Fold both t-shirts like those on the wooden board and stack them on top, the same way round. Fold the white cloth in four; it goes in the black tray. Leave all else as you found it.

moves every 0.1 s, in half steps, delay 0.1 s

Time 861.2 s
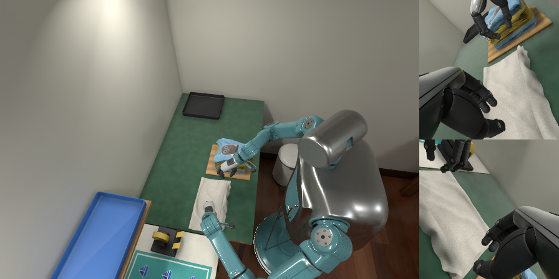C551 R508775401497600500401497487026t515526624i521567625m504567625e576754459 L486778350498600506520507402023t515472625i521434626m504434625e530741265

hold
hold
hold
R500502494 L503500494 B501499498
R500502489500498500500 L506500489500498500500 B502499495
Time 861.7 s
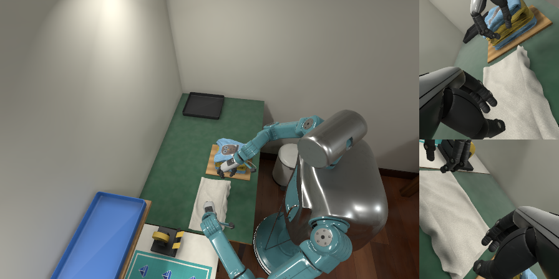C551 R508775401497600500401497487026t515526624i521567625m504567625e576754458 L486778350498600506520507402023t515472625i521434626m504434625e530741265

R501500484500496500500 L507500482500496500500 B504499492
R501500479500496500500 L510502473500496500500 B505499489
R501500473500494500500 L513502467499494499500 B506499486
R503500469500494500500 L514500463499492499500 B507498483
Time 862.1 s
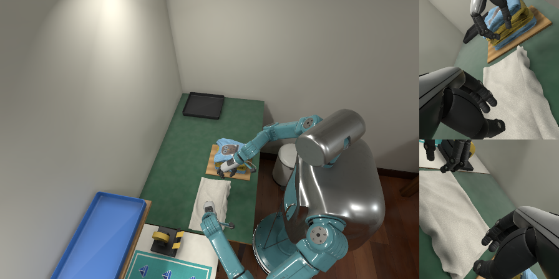C551 R508775401497600500401497487026t515526624i521567625m504567625e576755458 L486779350498600506520507402023t515472625i521434626m504434625e528741264

R504500465500492500500 L515500459500492500500 B509498481
R501500462500492500500 L518502456501492499500 B509498480
R501500459500490500500 L520502452501492499500 B509497479
R504500456500490500500 L521500450500492500500 B510497478
